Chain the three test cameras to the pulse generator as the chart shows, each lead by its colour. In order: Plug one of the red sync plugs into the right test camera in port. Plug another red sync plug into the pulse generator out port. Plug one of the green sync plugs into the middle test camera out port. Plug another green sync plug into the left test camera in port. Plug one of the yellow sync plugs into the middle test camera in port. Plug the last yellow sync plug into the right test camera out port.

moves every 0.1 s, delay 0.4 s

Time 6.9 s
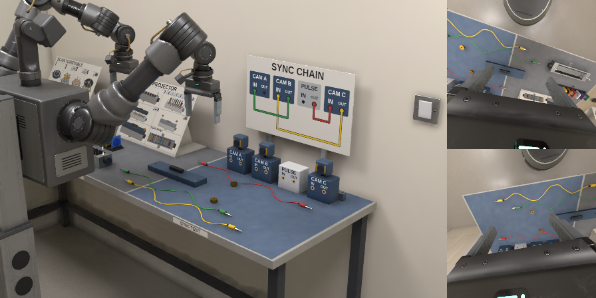C520 R482643723500600500423500564110e472566660 L409641792500600500423500563110e343551783

hold
B504500496
B514500484
B528499469
R504502502 B541498454
R505503501 L506502502 B552497443
B559497436
B561496433
B562496431
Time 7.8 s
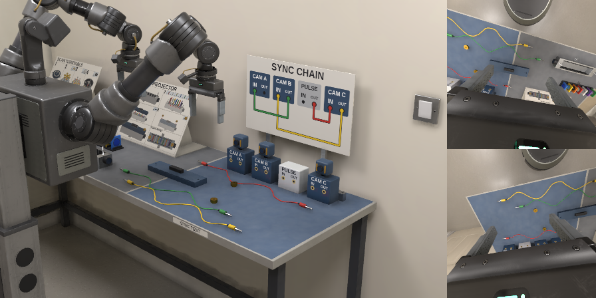C520 R487642719501600500427500568110e474566659 L419640793501600500427500568110e350551788

B560496434
B553497443
B543498452
B531499466
B517499481
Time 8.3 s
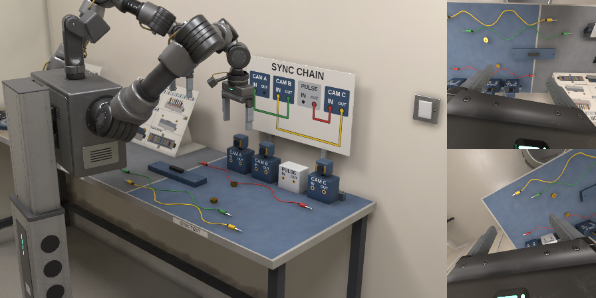C520 R512643706500600500446500584110e483567650 L464641794500600500445500584110e393551805

R495497500 L494498500
hold
R497498502
hold
hold
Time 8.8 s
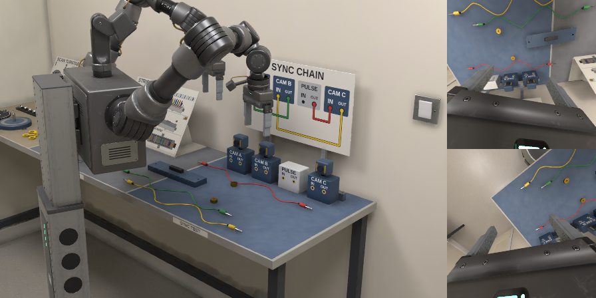C520 R525643696499600500457500590110e488567644 L488641790499600500457500590110e423551810

hold
hold
hold
hold
hold
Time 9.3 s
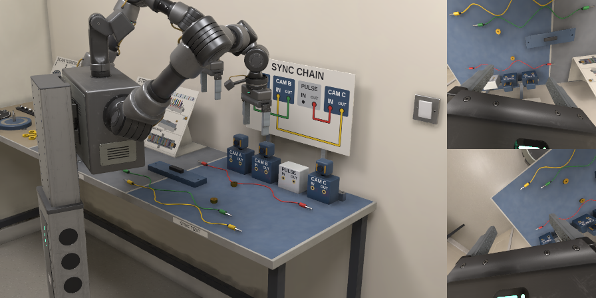C520 R524643697500600500457500590110e488566644 L487641790500600500457500590110e422551810

hold
hold
R499499499
R499499497501501500500
R499498493
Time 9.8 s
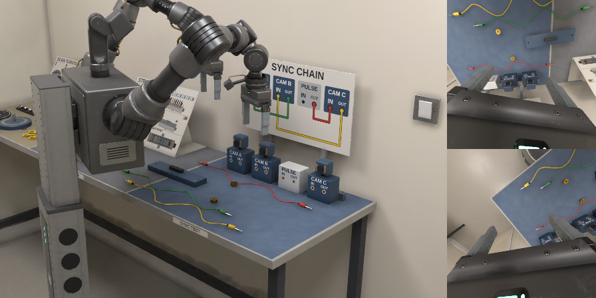C520 R523643697500600500457500590110e488566644 L487641790500600500457500590110e422551810

R500498489502502501500e494501489
R499498485503502502500e491501486
R498498482504503502500e488502482
R497497479505504502500e487505478
R496498477506504503500e485507475
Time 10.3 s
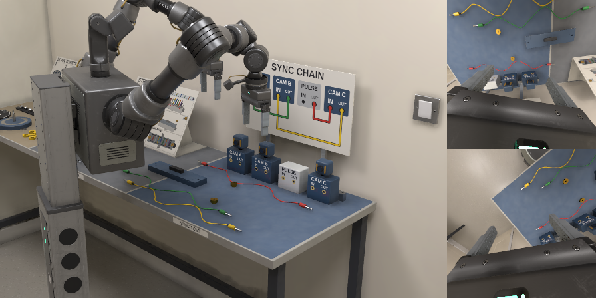C520 R523642695500600501458499591110e488567643 L487641790500600500457500590110e422551810

R495499475508504504500e484510472
R493501474509504504500e482512469
R492502473510504504500e481516467
R490505474512503505500e481519466
R488508476513503506500e482524466
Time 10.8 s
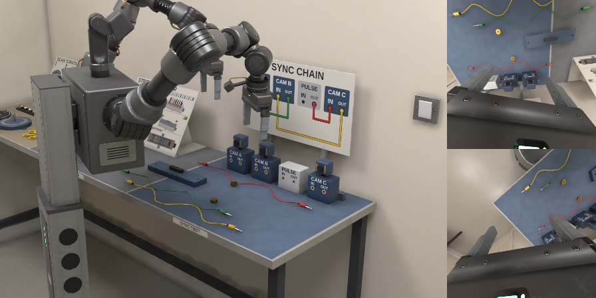C520 R522642685496599510463490592110e482569633 L487641790500600500457500590110e423551810

R487510479515501506500e483528466
R486513483517500506500e484533467
R486515488518499507500e486537468
R485517493520497507500e490541471
R485518499521495507500e494545474
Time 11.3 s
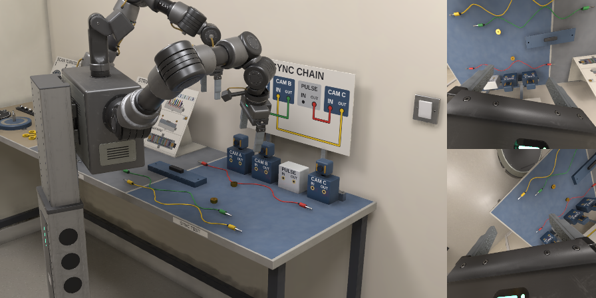C520 R518644673489595529470469590110e473577617 L487641790500600500457500590110e422551810

R484518506522493507500e497549477
R485518512523491506500e502550483
R486517518523489506500e509552488
R487517524523487505500e515552493
R490517529523486504500e521551500
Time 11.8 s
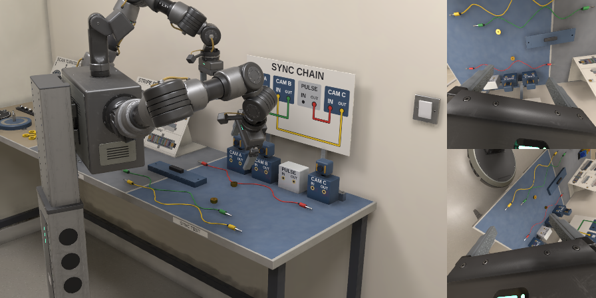C520 R511651669477578558472438573110e467596602 L487641790500600500457500590110e423551810

R494518535521485502500e529550507
R498520540518485499500e535549514
R502523547515485496500e541545524
R506526554512485493500e546537533
R509529560508485490500e551529542
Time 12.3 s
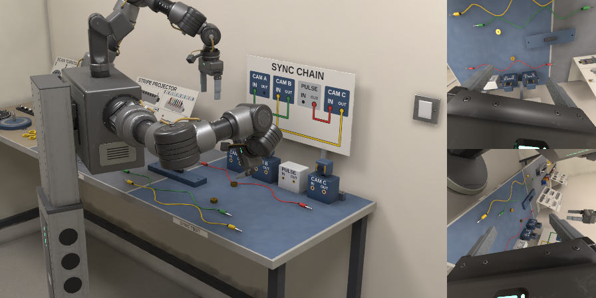C520 R505660679458549576467413537110e472621597 L487641790500600500457500590110e422551810

R509530563504485488500e553517548
R508529565500484484500e553508556
R506527563497483481500e551497561
R505525558495483479500e545486562
R506523551494482477500e540476563
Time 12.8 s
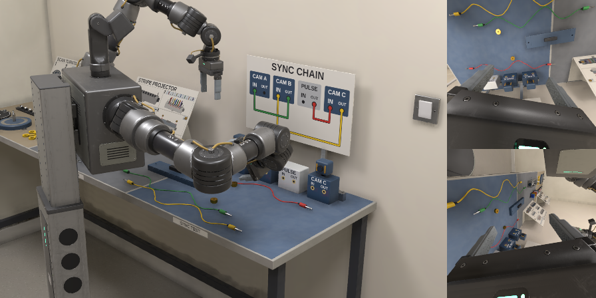C520 R507672704442538572453412508110e492641610 L487641790500600500457500590110e422551810

R509520544492482475500e534466563
R512517537491482473500e525461563
R517514529489483472500e518456561
R521510522488483472500e512453558
R526506514487483472500e505450555
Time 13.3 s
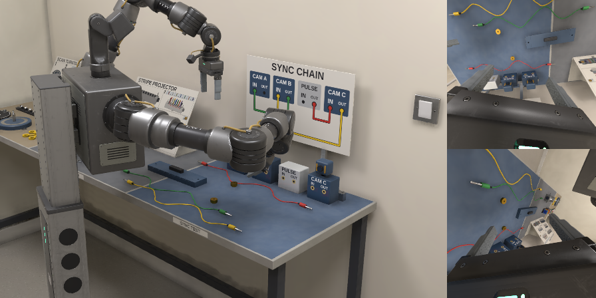C520 R510685732439561551427432494110e516639639 L487641790500600500457500590110e422551810

R530502507487482471500e498449552
R534498499486481472500e493450547
R534494492485482474500e489454542
R534491486485482477500e487459536
R532490482485483479500e486465530
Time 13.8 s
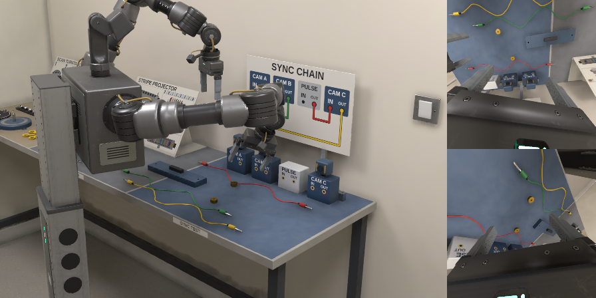C520 R519690744464591522408468478110e524618668 L487641790500600500457500590110e423551810

R530488480485484482500e486470526
R526487479486485485500e486474522
R522487479487487488500e488479518
R519488481488489491500e489483515
R516488483489491493500e491486513
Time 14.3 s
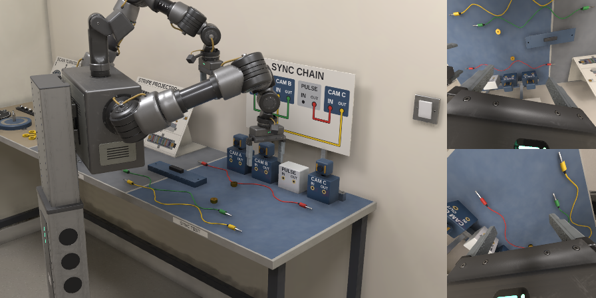C520 R536687739500600493411497454110e519597687 L487641790500600500457500590110e423551810

R513490486491493494500e492489510
R509492490494495495500
R505495494496497497500
R502497497
hold
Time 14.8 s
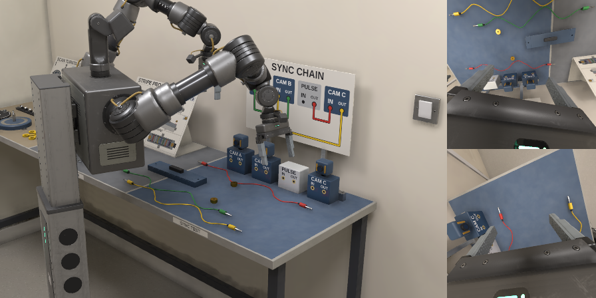C520 R546681730520595475422500437110e513587695 L487641790500600500457500590110e422551810

hold
hold
R502502503500500500460 L499505506500498500460
R504505506500500500460 L499511513500495500460
R508510510500500500460 L498520524499483501460e509510525
R510513514500500500460 L499526531498471502460e514517538
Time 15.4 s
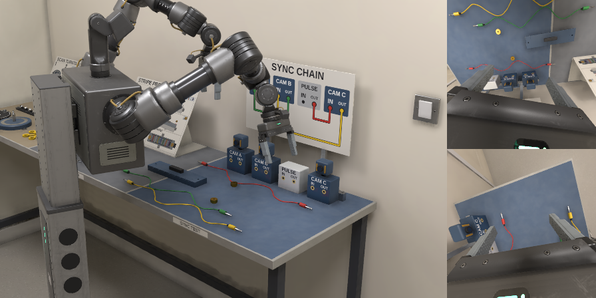C520 R548679727525593472424500434110e512585697 L487641790500600500457500590110e422551810

R510513514500500500460 L499527530498463502460e516523546
R509511512500500500463 L498524525498461502460e513522541
R507509508 L498519520498460502469e510523539
R505508506 L498517517498460502500e508523537
R505508506 L498517516497459501500
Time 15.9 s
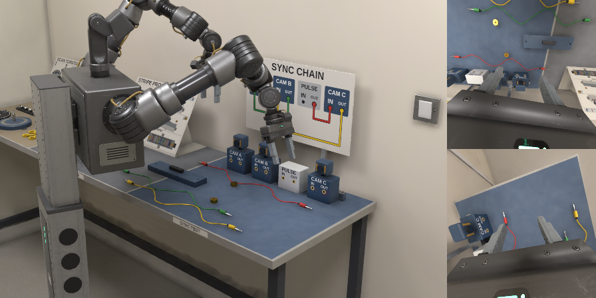C520 R551683731524593472424500435059e513588701 L486649799498600498435500576067e425554819

R506508507 L499518517497459501500
R506508508 L499518517497460500500
R505508508 L499517516497460500500
R505508506 L498517514497460499500
R505508506 L498517514497460499500
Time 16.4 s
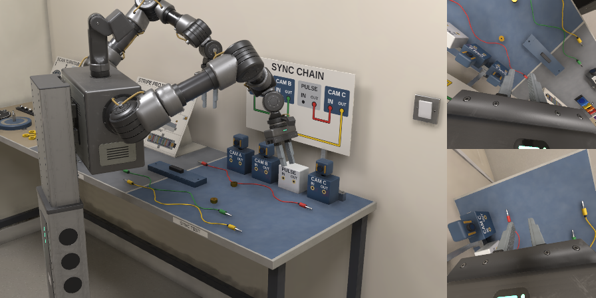C520 R554687735524593472424500435029e514592706 L485658808499600493402500518029e430565838

R505508506 L499517514497460499500e494515522
R504509506 L499517514498460498500e494513519
R504509506 L499517514498459498500e495513517
R505508505 L499517513498459497500e496513516
R504508505 L499516512498460497500
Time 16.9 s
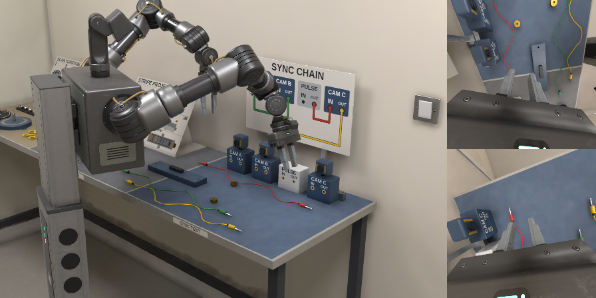C520 R557691739524593472424500435029e514597711 L485667816506599489412500453029e429575852

R504508505 L499516512499459497500
R504508505e502511505 L499517512499460497500
R504508505e503513504 L499517511500460497500
R503509504e503513505 L499517511500459497500
R504509504e501510507 L499517510501459497500
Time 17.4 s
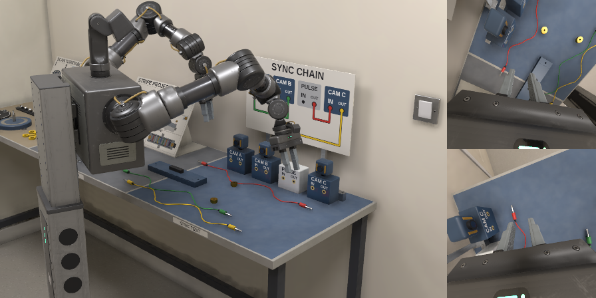C520 R559695741524593472424500435029e515601714 L484675822516598493461500408029e426581860

R504509504e500508506 L500517510501459497500
R503509504e500508506 L499517510501460497500
R503508504e500508506 L499516509502460497500
R503508504499499500500e500510506 L499516509502459498500
R502508503e500509506 L500516508503459498500
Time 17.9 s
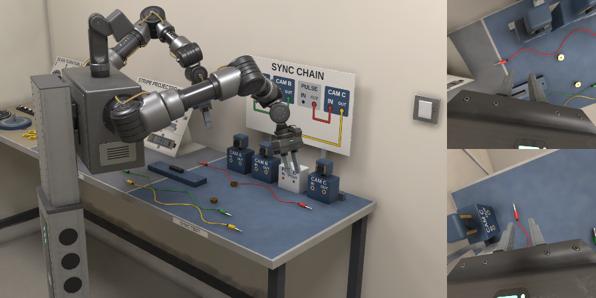C520 R561700744524593472424500435029e516606717 L484683828522597506527500404029e429586862

R502509503 L500517508503459498500
R503508503 L499517507503460499500
R502509503 L499516507503459499500e521514482
R502508503 L499516506503459499500e520513481
R502508503 L499516505504460499500e520513480
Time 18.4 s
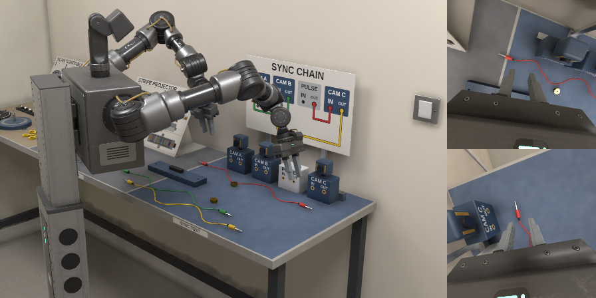C520 R562704746524593471425499434029e516610720 L484691832516596523582500442029e439589855

R502508502e502512501 L499517505504460500500e519516484
R501510502e503514500 L499517505503460501500e517521487
R502511501 L499520505503459501500e515526492
R502513502 L499523505503461501500e514530494
R502515502 L499529505502469501500e513532496
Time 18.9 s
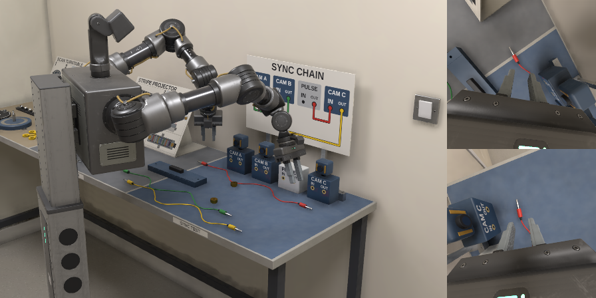C520 R563708747525593471425499434029e515614722 L484699835498594533600500506029e449596847

R501517502 L499533505501480501500
R501515501 L499529504501490501500
R500511501 L499520501
L500509499
hold
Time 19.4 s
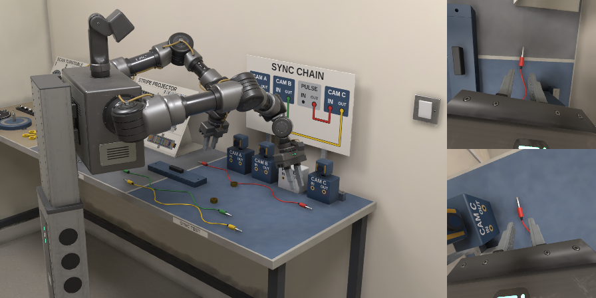C520 R564714748524593471425499434029e516620723 L483711838477593529579500562029e456609843

hold
hold
hold
R502503498 L498502503
R504506495 L496506505
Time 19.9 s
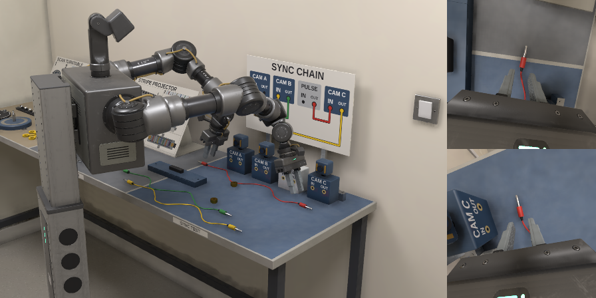C520 R564718748525593471425499434029e516624724 L483718838475593528575500566029e458616842

R508513491e505515493 L492513510500500499500
R511519488 L490519513
R510522489 L491522512
R508520492500500499500 L493521508
R504514496e502516497 L497515504
R501510498 L498509502
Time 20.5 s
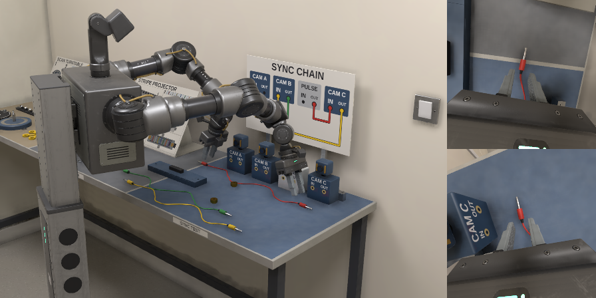C520 R566720747525593471425500434029e516626724 L482720840475593528575500566029e458618844

hold
L500501500
R500500500
R500500500501500500471 L500500500500500500471
hold
